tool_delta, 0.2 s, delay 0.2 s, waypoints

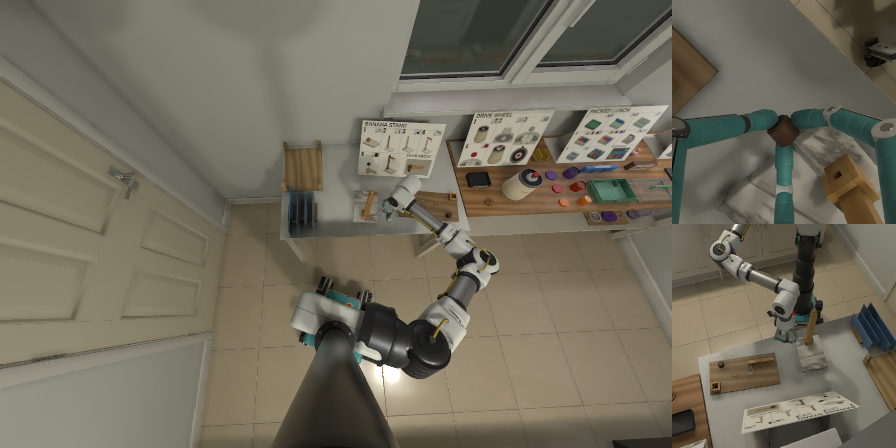R 266 1070 464, -7 100 1, -97 -7 -22, 15, tips 0 -13 199, 10 7 199, -15 9 199. Base. Camera 1139, 0 93 36, 100 0 0

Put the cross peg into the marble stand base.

R494519526499500495486t499515495i486491495m521485491 B500500500
